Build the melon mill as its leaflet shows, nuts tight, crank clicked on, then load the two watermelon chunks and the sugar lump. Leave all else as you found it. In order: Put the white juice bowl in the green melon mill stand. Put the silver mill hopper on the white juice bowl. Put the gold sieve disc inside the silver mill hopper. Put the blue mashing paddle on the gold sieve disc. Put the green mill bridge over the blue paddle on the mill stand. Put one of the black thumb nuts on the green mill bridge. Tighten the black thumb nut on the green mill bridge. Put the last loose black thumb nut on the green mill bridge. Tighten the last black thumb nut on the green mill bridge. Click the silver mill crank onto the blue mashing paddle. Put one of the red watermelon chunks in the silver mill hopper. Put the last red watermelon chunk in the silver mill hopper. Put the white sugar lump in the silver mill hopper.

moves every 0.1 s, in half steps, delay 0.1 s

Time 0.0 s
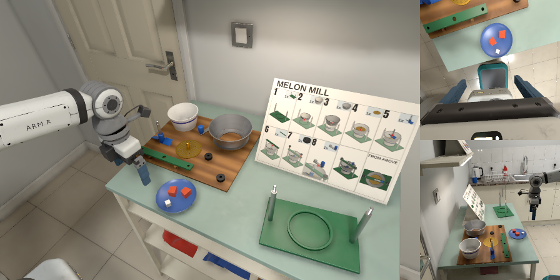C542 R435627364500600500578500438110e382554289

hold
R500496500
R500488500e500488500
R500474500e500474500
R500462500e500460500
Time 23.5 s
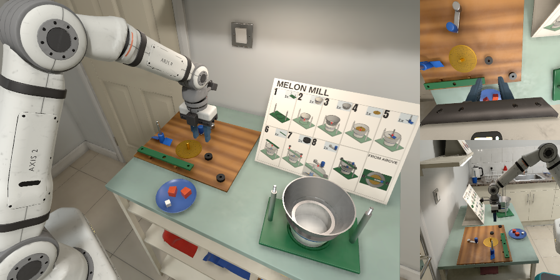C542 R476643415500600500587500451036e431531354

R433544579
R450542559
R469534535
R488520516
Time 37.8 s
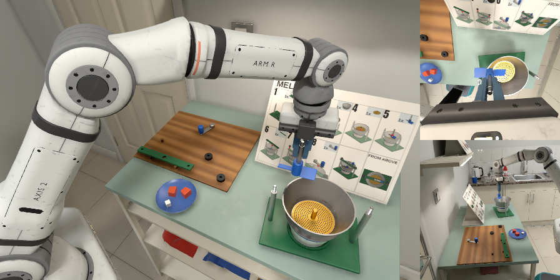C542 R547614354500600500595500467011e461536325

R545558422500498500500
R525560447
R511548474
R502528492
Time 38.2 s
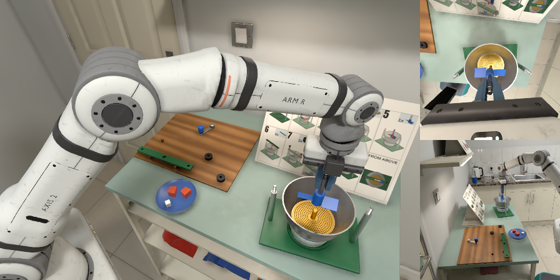C542 R554625342499600500595501468011e467541321

hold
hold
hold
hold
hold
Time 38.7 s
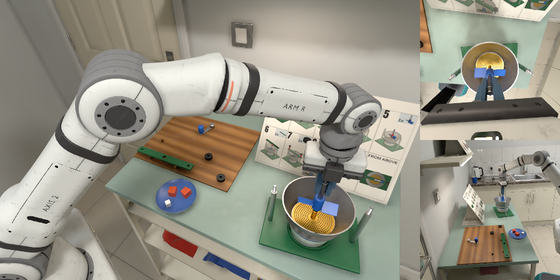C542 R554626342500600500595500468011e467541321

R500502500
R499506502
R499510502498498499500
R499510502
R500512500498500499500
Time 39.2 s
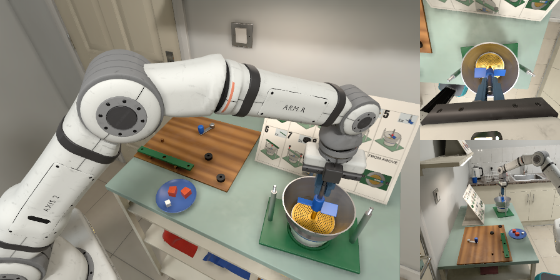C542 R554628342500600499595500469011e468542321

R500512500
R500512500
R500510500
R500510500
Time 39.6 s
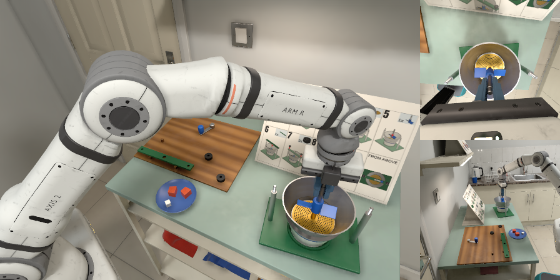C542 R554630342500600499595499469011e468542321

R500510500
R500510500
R500510500
R498510499
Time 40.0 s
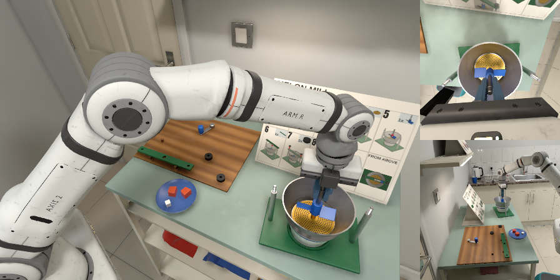C542 R554633342500600499595499469011e469543322

R498512499
R500512500
R500512500
R500510500
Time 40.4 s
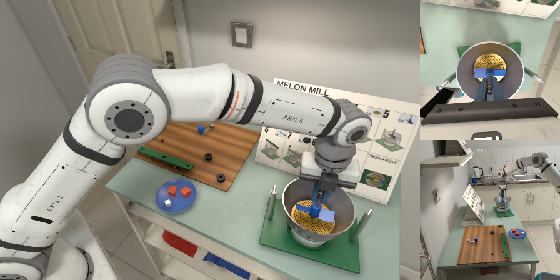C542 R554635342500600499595499469011e470544322

R500510500
R500512500
R500512500
R500510500
